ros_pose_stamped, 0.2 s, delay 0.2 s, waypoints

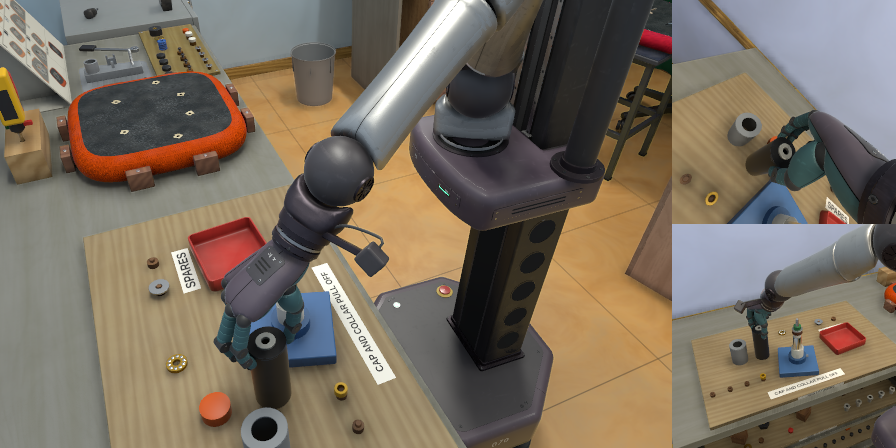R 538 335 924, 2 0 -100, 97 26 2, 41, tips 16 18 124, 24 73 125, 7 74 125, -10 43 56, -22 42 51. Camera 596 759 1478, -25 -72 -65, -94 34 0
pose: {position: {x: 0.5382, y: 0.3353, z: 0.9237}, orientation: {x: 0.610, y: 0.793, z: 0.008, w: 0.009}}
gripper: {position: 0.0410}
thumb: {thumb_x: 0.0161, thumb_y: 0.0176, thumb_z: 0.1242}
index: {index_x: 0.0241, index_y: 0.0733, index_z: 0.1253}
middle: {middle_x: 0.0066, middle_y: 0.0738, middle_z: 0.1254}
ring: {ring_x: -0.0099, ring_y: 0.0430, ring_z: 0.0555}
little: {little_x: -0.0217, little_y: 0.0416, little_z: 0.0506}

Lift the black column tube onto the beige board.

pose: {position: {x: 0.5381, y: 0.3348, z: 0.9003}, orientation: {x: 0.609, y: 0.793, z: 0.009, w: 0.010}}
gripper: {position: 0.0427}
thumb: {thumb_x: 0.0160, thumb_y: 0.0153, thumb_z: 0.1243}
index: {index_x: 0.0241, index_y: 0.0755, index_z: 0.1255}
middle: {middle_x: 0.0063, middle_y: 0.0760, middle_z: 0.1255}
ring: {ring_x: -0.0101, ring_y: 0.0433, ring_z: 0.0553}
little: {little_x: -0.0211, little_y: 0.0408, little_z: 0.0511}
